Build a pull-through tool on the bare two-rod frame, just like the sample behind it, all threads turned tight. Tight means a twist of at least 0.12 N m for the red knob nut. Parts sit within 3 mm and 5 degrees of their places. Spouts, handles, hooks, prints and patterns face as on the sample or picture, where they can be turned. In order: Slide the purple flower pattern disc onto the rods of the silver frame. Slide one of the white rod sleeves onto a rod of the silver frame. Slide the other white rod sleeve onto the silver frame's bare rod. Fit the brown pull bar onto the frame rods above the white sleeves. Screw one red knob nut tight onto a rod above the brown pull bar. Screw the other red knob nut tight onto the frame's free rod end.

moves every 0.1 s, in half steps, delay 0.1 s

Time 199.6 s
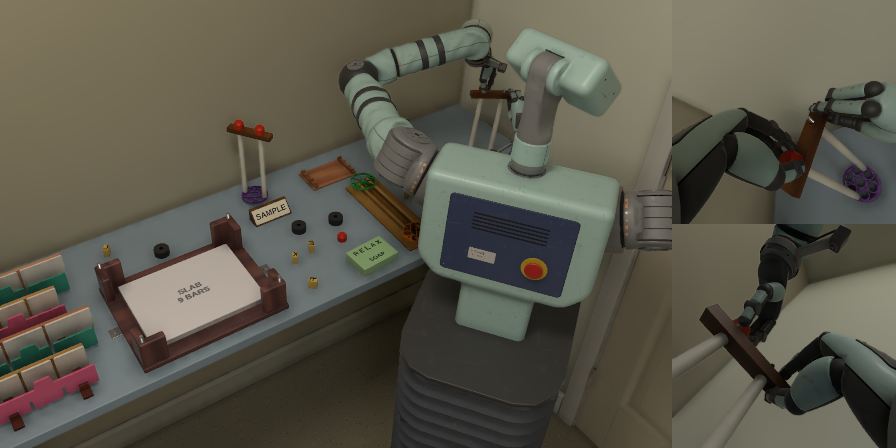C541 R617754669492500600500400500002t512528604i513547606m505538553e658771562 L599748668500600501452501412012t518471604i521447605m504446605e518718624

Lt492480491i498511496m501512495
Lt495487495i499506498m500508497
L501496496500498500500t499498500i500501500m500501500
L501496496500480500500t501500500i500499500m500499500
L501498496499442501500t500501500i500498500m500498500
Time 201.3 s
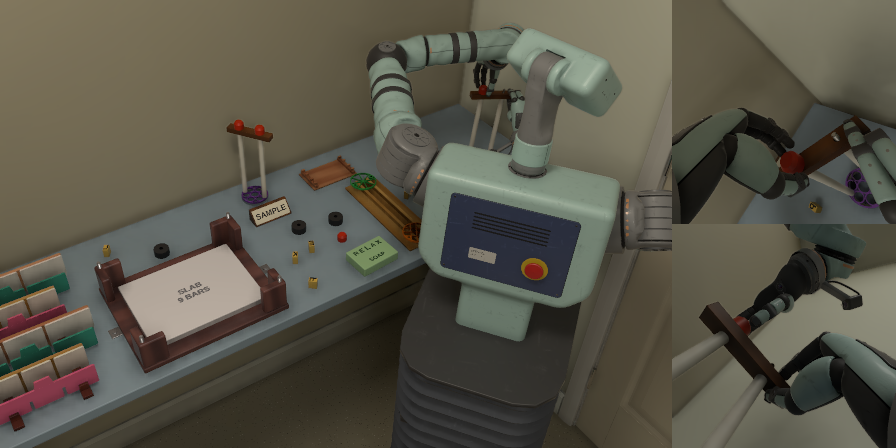C541 R617754669492500600500400500002t513528604i513547606m505538553e658771562 L599748668500600500528501404031t513483604i520439605m505439606e533707627

hold
L501498496t500496500i500504500m500505500
Lm500506500
Lt500496500i500504500
Lt499496500i500505500m500506499
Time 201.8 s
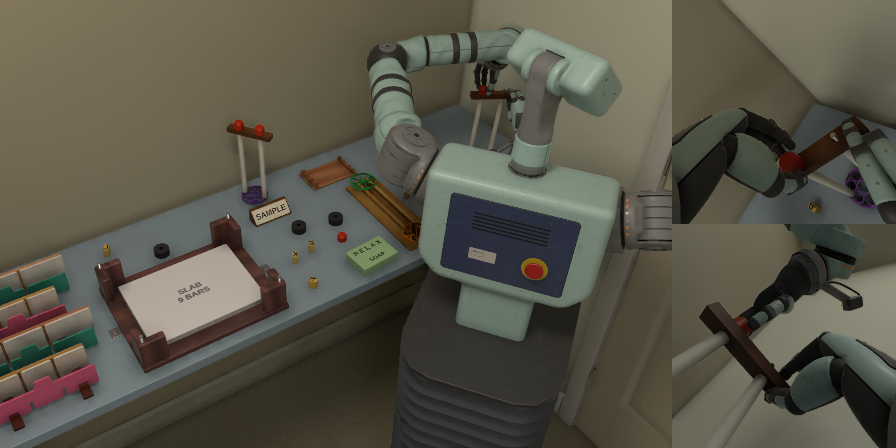C541 R617754669492500600500400500002t513528604i513547606m505538553e658771562 L600748668500600500528501404024t513480604i520443605m505443606e533708627

hold
Lt500496500i500504500m500501500
Lt501493498i499502499m500504498
L501496499500508500500t502478492i498509497m499511495
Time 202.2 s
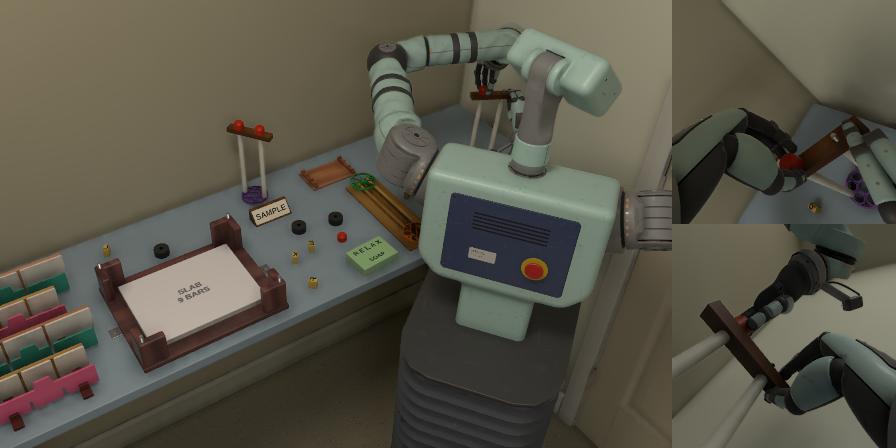C541 R617754669492500600500400500002t513528604i513547606m505538553e658771562 L600748668500600500528501404018t513477605i520447605m505445606e533708627

L501496499500532500500t504466484i497515494m499518491
L500496497500556500500t504465481i498516493m499520490
L499496496500566500500t504465481i498516493m499521489
L500496497501568499500t501470485i498514494m500519491
